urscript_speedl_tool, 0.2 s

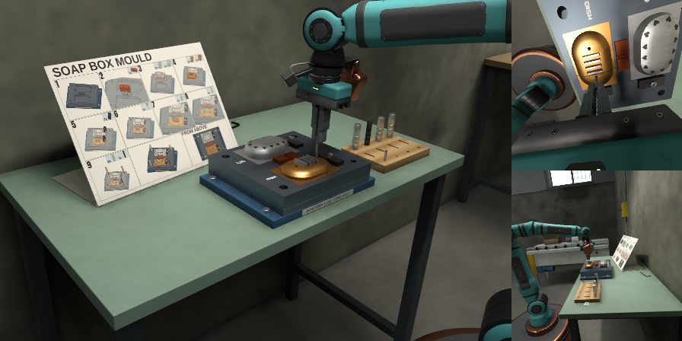R 148 375 993, 0 100 1, -65 -1 76, 5. Camera 1332, 1 42 91, 100 -3 0

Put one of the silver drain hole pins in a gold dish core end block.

speedl(in_tool([-0.006, 0.003, 0.011, 0.00, 0.00, 0.00]), a=5)
rq_move(255)
